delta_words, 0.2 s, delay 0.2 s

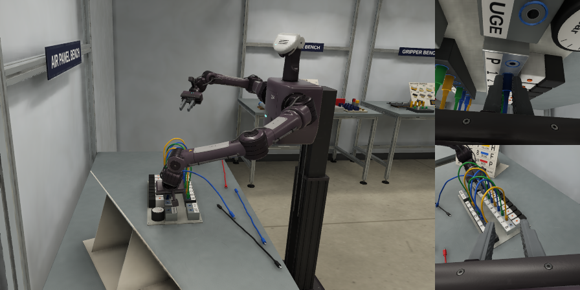R -151 396 1892, -30 47 -83, -94 0 34, 33. L -179 682 1428, -17 72 67, -97 1 -26, 12. Base. Camera 742, 2 30 95, 100 -5 0

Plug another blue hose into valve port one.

R left 1 tipaway 0 L right 1 down 4 away 1 tipaway 0 close 12 B500500500
